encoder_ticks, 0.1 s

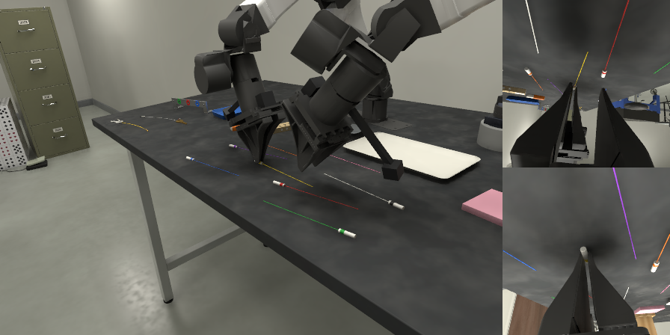R joints 5 31 88 61 65 -94, 458 -234 866, -4 42 -91, -99 -15 -2, 5. L joints 40 36 80 27 66 -32, 438 -83 899, 15 -66 -73, 98 18 4, 31. Camera 767 356 1142, -40 -82 -41, -88 47 -8
2104,2406,3047,2745,2790,975,5,2505,2463,2955,2358,2796,1683,31

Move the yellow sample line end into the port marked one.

2104,2407,3050,2744,2790,970,4,2514,2472,2947,2361,2796,1688,31
